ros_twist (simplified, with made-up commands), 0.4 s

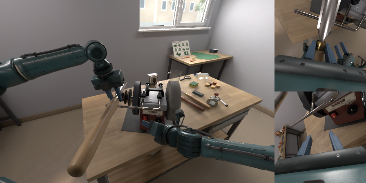R 468 71 238, 60 63 -49, 37 -76 -53, 50. L 472 223 348, 13 -18 -97, 21 -96 21, 26. Base. Head 16 32. Camera 116 25 639, 81 24 -54, 28 -96 0

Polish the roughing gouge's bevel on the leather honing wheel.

right_twist: {linear: {x: -0.074, y: -0.010, z: 0.112}, angular: {x: 0.49, y: 0.43, z: 0.15}}
right_gripper: {position: 0.050}
left_twist: {linear: {x: 0.000, y: 0.000, z: 0.000}, angular: {x: 0.00, y: 0.00, z: 0.00}}
left_gripper: {position: 0.000}
cmd_vel: {linear: {x: 0.000, y: 0.000}, angular: {z: 0.000}}
head: {pan: 0.00, tilt: 0.00}
